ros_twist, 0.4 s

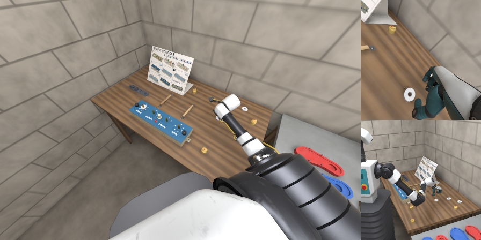R 443 -530 70, 0 0 -100, 71 -70 0, 30, tips 16 16 107, 16 79 108, 6 43 74, -10 40 66, -21 39 59. Base. Head -25 52. Camera 60 -37 704, 55 -26 -79, -42 -91 0

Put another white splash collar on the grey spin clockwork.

twist: {linear: {x: 0.000, y: 0.002, z: -0.138}, angular: {x: 0.01, y: 0.00, z: 0.00}}
gripper: {position: 0.030}
thumb: {thumb_x: 0.000, thumb_y: 0.000, thumb_z: 0.000}
index: {index_x: 0.000, index_y: 0.000, index_z: 0.000}
middle: {middle_x: 0.000, middle_y: 0.000, middle_z: 0.000}
ring: {ring_x: 0.000, ring_y: 0.000, ring_z: 0.000}
little: {little_x: 0.000, little_y: 0.000, little_z: 0.000}
cmd_vel: {linear: {x: 0.000, y: 0.000}, angular: {z: 0.000}}
head: {pan: 0.00, tilt: 0.00}
